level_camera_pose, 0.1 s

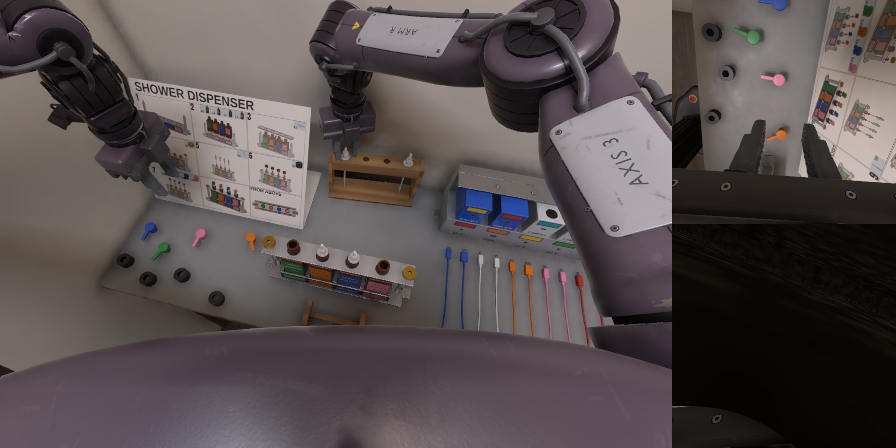R 24 528 483, 0 100 0, 98 0 22, 30. L -325 453 342, 0 100 0, 21 0 98, 35. Base. Camera 679, 0 88 48, 100 0 0
R506632371500600500598500522030 L419613336500600500521500598035 B500500500

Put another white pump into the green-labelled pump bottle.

R506632371500600500598500522026
